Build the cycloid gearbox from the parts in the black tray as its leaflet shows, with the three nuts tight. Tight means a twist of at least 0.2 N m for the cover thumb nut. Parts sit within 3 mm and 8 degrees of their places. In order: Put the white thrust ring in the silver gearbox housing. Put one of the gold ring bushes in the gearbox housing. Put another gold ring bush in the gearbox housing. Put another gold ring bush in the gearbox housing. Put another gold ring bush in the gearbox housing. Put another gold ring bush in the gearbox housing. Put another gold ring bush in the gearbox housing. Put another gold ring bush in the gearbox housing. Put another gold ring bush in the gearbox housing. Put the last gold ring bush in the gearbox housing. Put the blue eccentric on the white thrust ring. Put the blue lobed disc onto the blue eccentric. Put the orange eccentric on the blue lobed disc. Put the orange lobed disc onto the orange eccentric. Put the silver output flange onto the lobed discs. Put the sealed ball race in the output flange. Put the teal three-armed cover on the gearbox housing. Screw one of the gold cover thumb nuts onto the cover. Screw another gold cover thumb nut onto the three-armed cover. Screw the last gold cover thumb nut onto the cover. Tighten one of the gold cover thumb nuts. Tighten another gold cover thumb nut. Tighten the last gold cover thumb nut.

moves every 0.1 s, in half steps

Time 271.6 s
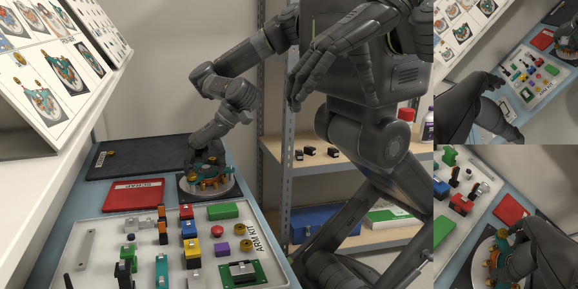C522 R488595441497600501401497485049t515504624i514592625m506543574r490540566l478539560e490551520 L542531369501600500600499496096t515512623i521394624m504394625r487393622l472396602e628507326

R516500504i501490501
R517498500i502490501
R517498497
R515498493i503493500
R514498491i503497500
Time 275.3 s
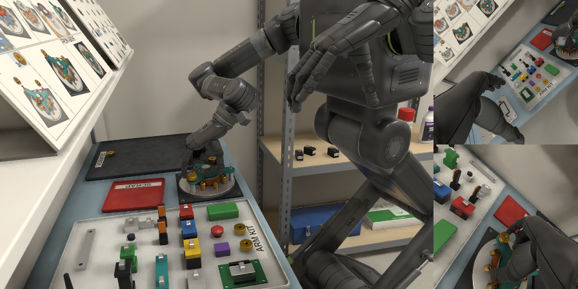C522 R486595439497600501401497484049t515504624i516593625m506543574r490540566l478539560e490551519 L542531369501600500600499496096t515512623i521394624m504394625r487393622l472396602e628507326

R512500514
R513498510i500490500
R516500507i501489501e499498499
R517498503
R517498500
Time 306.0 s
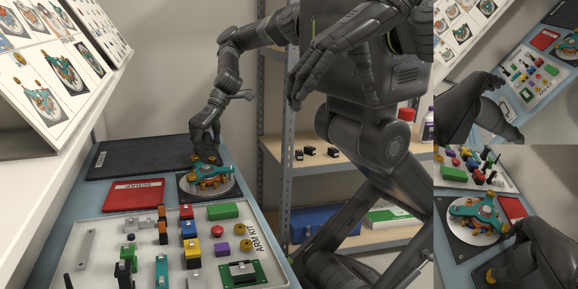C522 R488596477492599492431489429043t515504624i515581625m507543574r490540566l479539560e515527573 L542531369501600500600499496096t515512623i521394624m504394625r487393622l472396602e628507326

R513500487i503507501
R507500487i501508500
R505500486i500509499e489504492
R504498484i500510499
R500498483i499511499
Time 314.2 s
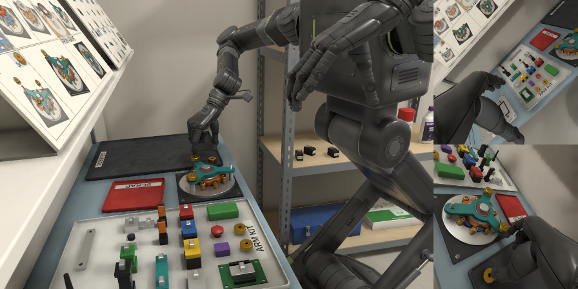C522 R486596478491599494429489430044t515504624i517584626m507543574r490540566l479539560e514526573 L542531369501600500600499496096t515512623i521394624m504394625r487393622l472396602e628507326

R506500497i502503500
R504500501i502504500
R503496506i502504500
R502488507i501504500
R499480504i500504500
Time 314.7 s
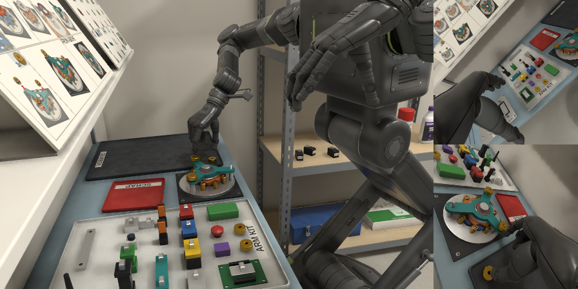C522 R487595479492599493430490429046t515504624i518588626m507543574r490540566l479539560e516525574 L542531369501600500600499496096t515512623i521394624m504394625r487393622l472396602e628507326

R499476501i498503499
R497476506501500499500i497500499
R497474514506498494500
R507488521508496489500
R529522528510494487500
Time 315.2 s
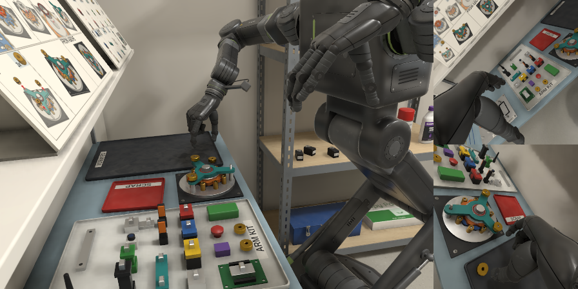C522 R487590482495600496431494428047t515504624i515589625m507543574r490540566l479539560e517521576 L542531369501600500600499496096t515512623i521394624m504394625r487393622l472396602e628507326

R537550525507496490500
R524556515503498494500
R507544504
R500524500
hold
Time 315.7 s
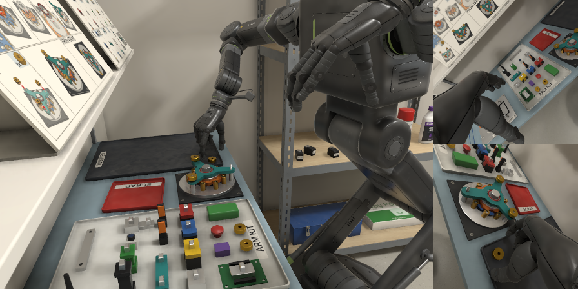C522 R492601485500600499432500426047t515504624i515589625m507543574r490540566l479539560e518523576 L542531369501600500600499496096t515512623i521394624m504394625r487393622l472396602e628507326

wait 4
R496498499
hold
hold
hold
R496502501t500505500i500494500
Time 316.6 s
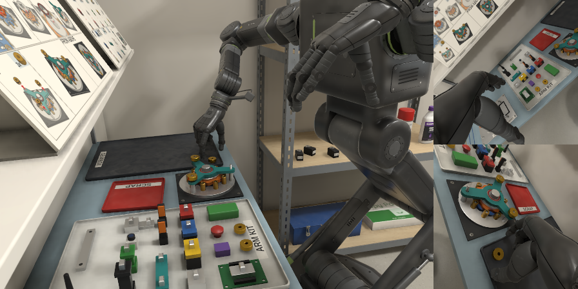C522 R492601485500600499432500426047t515504624i515589625m507543574r490540566l479539560e518523576 L542531369501600500600499496096t515512623i521394624m504394625r487393622l472396602e628507326

R494504503501502501500t500510500i500488500
R496512504t500511500i500487500
R497518503t500510500i500488500
R497526503501500499500t500509500i500495500
R499528501t500507500i500496500
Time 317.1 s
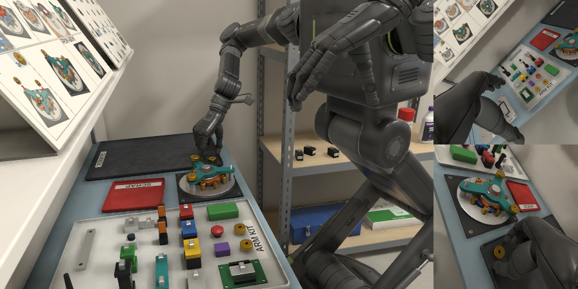C522 R491604486500600500432500427024t515518624i515573625m507543574r490540566l479539560e517524576 L542531369501600500600499496096t515512623i521394624m504394625r487393622l472396602e628507326

R500520500t501508498i501489498r500500499l500500499
Rt501500500i500499500r499500500l501500500
Rt500505499i500496499
Rt500499501i499504501r500500501
hold
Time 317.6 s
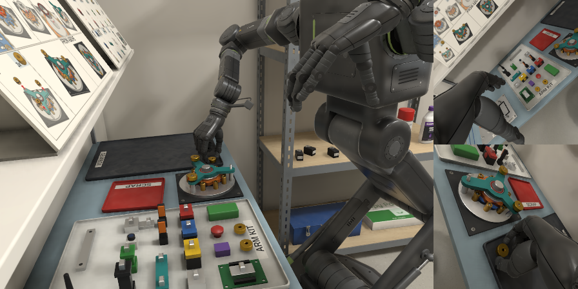C522 R491607486500600500432500427018t515524624i515569625m507543574r490540566l479539560e517526575 L542531369501600500600499496096t515512623i521394624m504394625r487393622l472396602e628507326

Rt500502501i500498501
Rt500505500
Rt500506500i500495500
Rt500506500i500495500
Rt500503499i500496499r500500499
Rt500507498i501492498m500500498r500500498l500500498
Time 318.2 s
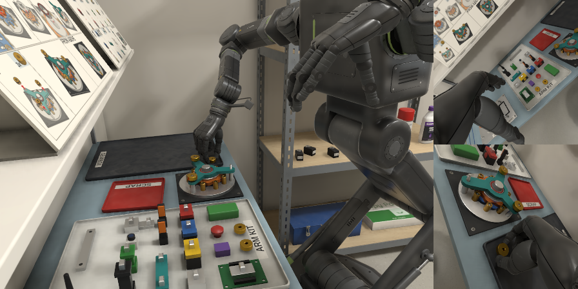C522 R491607486500600500432500427012t515528625i515566626m507543574r490540566l479539560e517526575 L542531369501600500600499496096t515512623i521394624m504394625r487393622l472396602e628507326

Rt501512496i502488496m500500497r500500497l500500497
Ri502489497m500500497r500500497
Rt501512497i501488497m500500497r500500497l501501497
Ri501489497m500500497r500500497
Rm500500497r500500497l501501498
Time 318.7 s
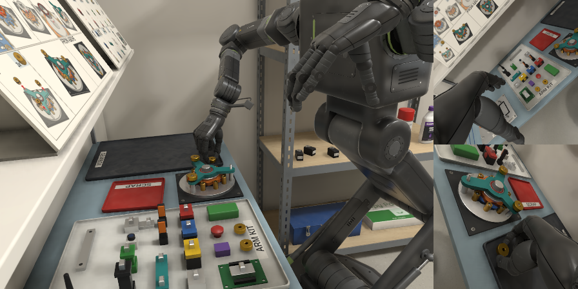C522 R491607486500600500432500427011t515528624i515565625m507544569r490540561l479540555e517526575 L542531369501600500600499496096t515512623i521394624m504394625r487393622l472396602e628507326

Rm500500497r500500497l500500498
R499490499
R499472499i502488497m500500497r500501497l500500498
R493450490500496500500
R481432473500490500500
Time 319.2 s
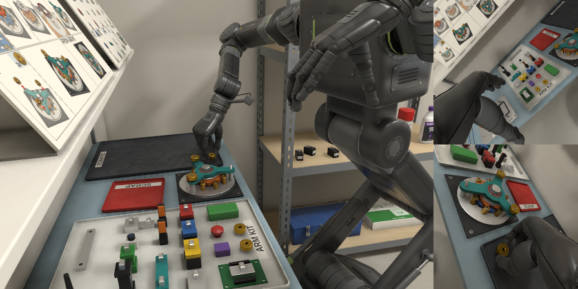C522 R491603486500600500432500427011t515528624i515565625m507544565r490540558l479540553e517524576 L542531369501600500600499496096t515512623i521394624m504394625r487393622l472396602e628507326

R474428455500484500500m500501498r499501499l500501499
R472434440500478500500
R479454427500472500500e447516457
R490476418500468500500r500502499l500501499
R514492416500466500500
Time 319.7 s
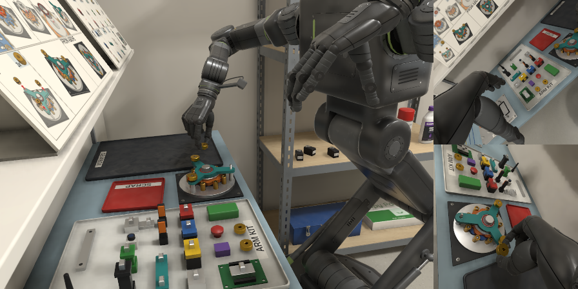C522 R486588470500600500449500414011t515528624i515565626m507545563r490542556l478541551e507526568 L542531369501600500600499496096t515512623i521394624m504394625r487393622l472396602e628507326

R543498419500464500500
R565500427500466500500
R578500439500470500500
R571506455499476499500
R552514470497484500500
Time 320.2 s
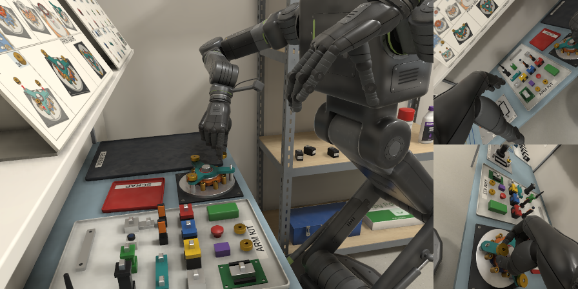C522 R501589453500600501474501403011t515528624i515565626m507545563r490543556l478542551e498535554 L542531369501600500600499496096t515512623i521394624m504394625r487393622l472396602e628507326

R528516485
R511510494500496500500
hold
hold
hold
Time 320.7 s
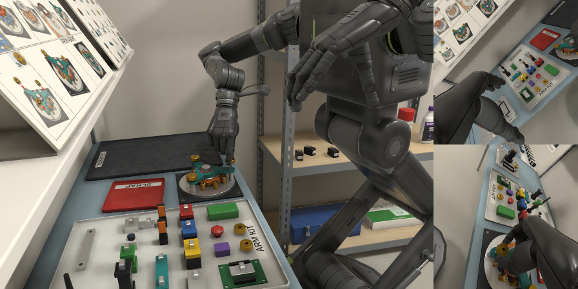C522 R505591451500600500478500402011t515528624i515565626m507545563r490543556l478542551e497538552 L542531369501600500600499496096t515512623i521394624m504394625r487393622l472396602e628507326

R499498501497502500500
R500500503492502500500
R501502504490500502500
R500506503
R499508501
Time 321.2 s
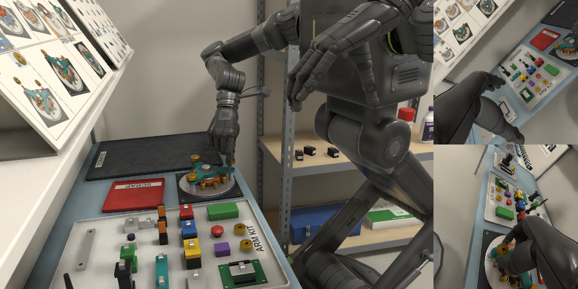C522 R505592451499600496477495403011t515528624i515565626m507545563r490543556l478542551e499538554 L542531369501600500600499496096t515512623i521394624m504394625r487393622l472396602e628507326

R499510501e499498499
R499508501
R499508501
R500508500
R500510500
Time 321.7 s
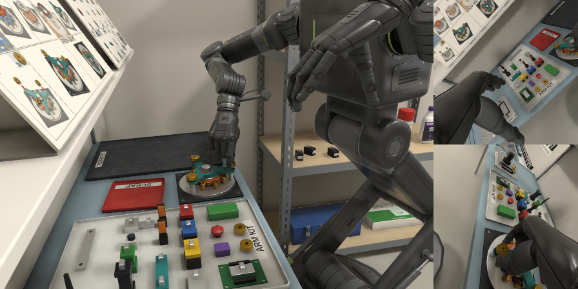C522 R505595451499600496477495403011t515528624i515565626m507545563r490543556l478542551e499538554 L542531369501600500600499496096t515512623i521394624m504394625r487393622l472396602e628507326

R497508500
R499498501
hold
hold
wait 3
R500502506t501508498i501492497
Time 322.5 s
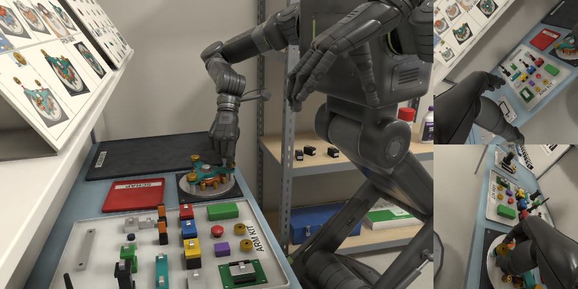C522 R505595451499600496477495403011t515529624i515565626m507545563r490543556l478542551e499538554 L542531369501600500600499496096t515512623i521394624m504394625r487393622l472396602e628507326

R500504511t500502499i500498499
R502504518t500499500i500501500
R505504524t500497500
R506504528t500496501i501498500
R506504528t500496500i501496499
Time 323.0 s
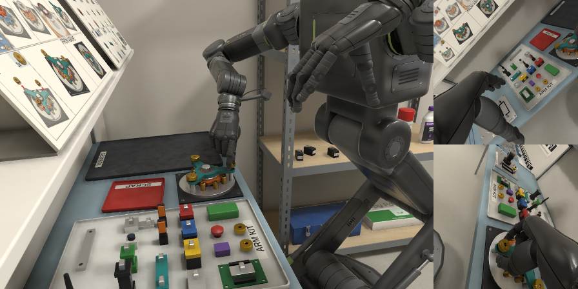C522 R506595454499600495478495403018t515527624i514577627m507545563r490543556l478542551e501537558 L542531369501600500600499496096t515512623i521394624m504394625r487393622l472396602e628507326

R505504527t500494500i501495498m500499502r500499502l500499501
R503504523t500489500i501496498m500499506r500498504l500498504
R493504521t500485500i501498498m500498507r500499503l501497504
R486502523t500483500i501501499m499500506r500499506l501499505
R485500524m499500505
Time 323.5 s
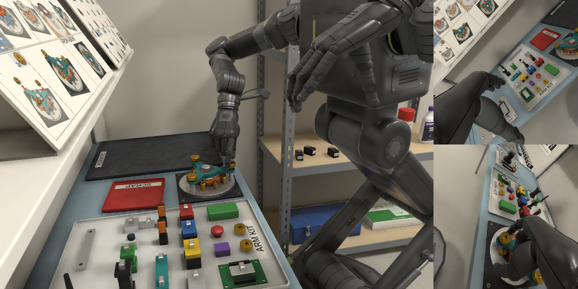C522 R505595458499600495478495403042t515510624i515592624m507543570r490541561l478539555e504534561 L542531369501600500600499496096t515512623i521394624m504394625r487393622l472396602e628507326

R492500526t500494500m500501504r500500503l500500503
R500500525i500494501r500500502
R507500524i501492502r500500502l500500502
R516500521i502491502
R524500515r500499501l501500501
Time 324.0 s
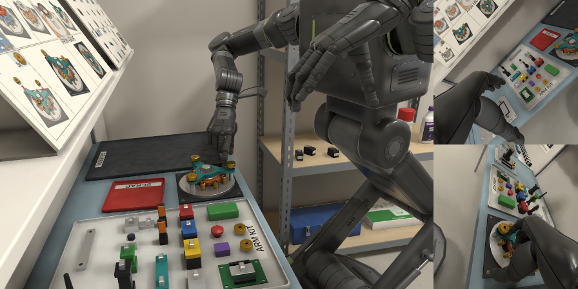C522 R504595464498600496477495403048t515504624i513590625m507544574r490541565l478539559e507531566 L542531369501600500600499496096t515512623i521394624m504394625r487393622l472396602e628507326

R528500505i503494501
R531500497
R527500487i504500501
R519500480i503504500
R511500477i502506500
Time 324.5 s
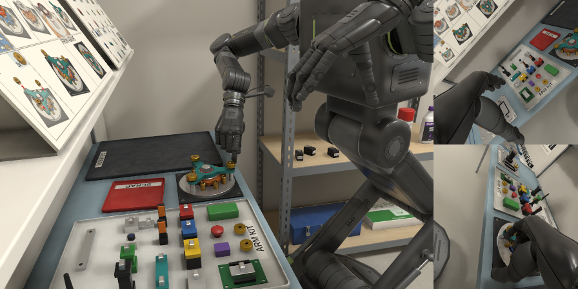C522 R510595464499600495477495403043t515504624i516580626m507544574r490540566l479539559e507533565 L542531369501600500600499496096t515512623i521394624m504394625r487393622l472396602e628507326

R502500475i500509500
R493498476i499511499
R483498478i499513499
R473498485i499513499
R467498493i498510499
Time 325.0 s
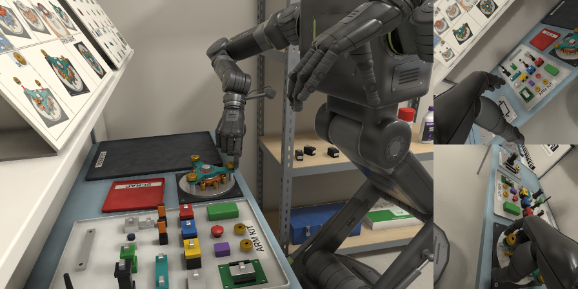C522 R510595458499600496478495403047t515504624i519589626m507544574r490540566l479539559e504536561 L543531369501600500600499496096t515512623i521394624m504394625r487393622l472396602e628507326

R472500503
R478500512i497500499
R485500519i498495500
R490498521i498494500
R499500521i499493501
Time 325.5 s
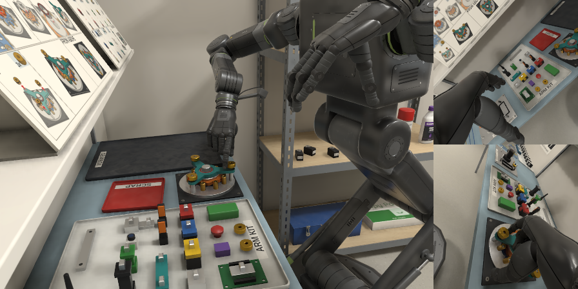C522 R504595461499600496477495403050t515504624i514595624m507544574r490540566l479539559e505533563 L542531369501600500600499496096t515512623i521394624m504394625r487393622l472396602e628507326

R507500521i500492501
R516500518i501492501
R523500514i502493501
R527500507i503495501
R530500498i504497501
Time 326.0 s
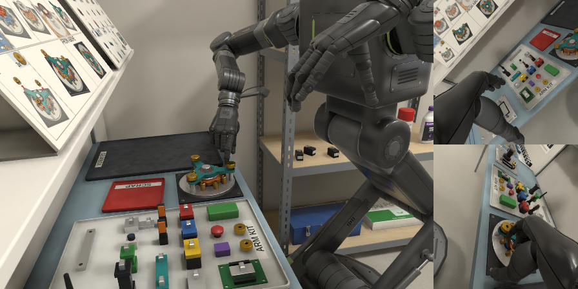C522 R506595465498600495476495403045t515504624i512585625m507544574r490540566l479539559e508531567 L542531369501600500600499496096t515512623i521394624m504394625r487393622l472396602e628507326

R530500487i504500501
R521500478i504503500
R511500474i502506500
R501500473i501509500
R491498475i500512500e480508478
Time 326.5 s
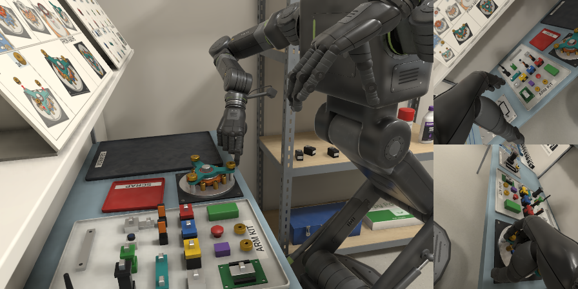C522 R511595461499600495477495403043t515504624i518581626m507544574r490540566l479539559e506535564 L542531369501600500600499496096t515512623i521394624m504394625r487393622l472396602e628507326

R481498479i499513499
R473498485i498512498
R469498492i497509498
R472498503i496502499
R478500512i497499500
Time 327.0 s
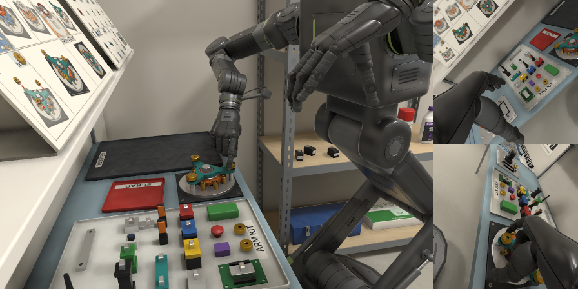C522 R506595458499600496478496403050t515504624i516596624m507544574r490540566l479539559e504535561 L542531369501600500600499496096t515512623i521394624m504394625r487393622l472396602e628507326

R483500517i499495501
R490500521i500494501
R500500523i500493501
R507500521i501493501
R516498518i502492501
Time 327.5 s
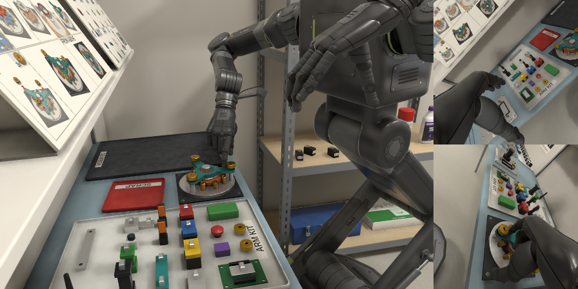C522 R504595463499600496477495403049t515504624i513593625m507544574r490540566l479539559e506531565 L542531369501600500600499496096t515512623i521394624m504394625r487393622l472396602e628507326

R523498514i503492501
R528500505i503493501
R531500497
R530500487i504500500
R518498481i502503500
